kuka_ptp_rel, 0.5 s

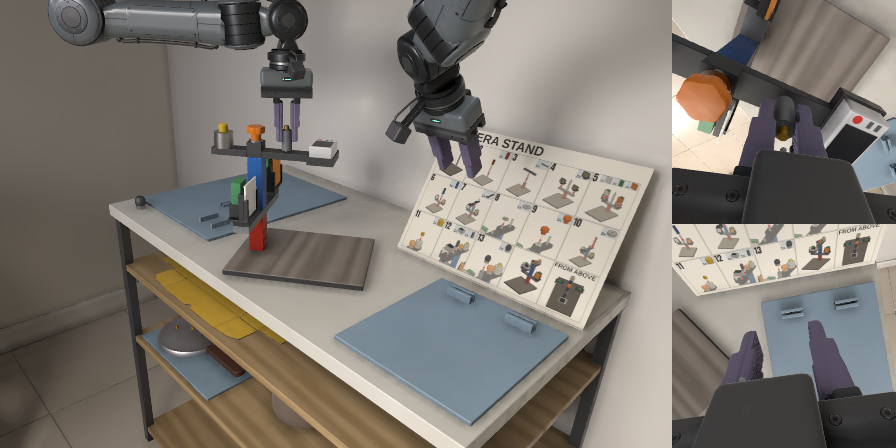R joints -11 65 -43 119 -2 -47 73, 350 -311 277, 53 0 -85, 0 -100 0, 43. L joints -7 11 -47 109 15 -96 85, 275 33 266, 1 0 -100, 79 -62 1, 19. Torso joints 761. Base. Camera -359 -756 511, 65 65 -39, 72 -69 4

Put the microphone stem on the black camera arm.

L: PTP_REL {A1 0.01, A2 -0.33, A3 0.28, A4 -0.70, A5 -0.04, A6 0.38, A7 -0.30}
L: GRIP(31.6)
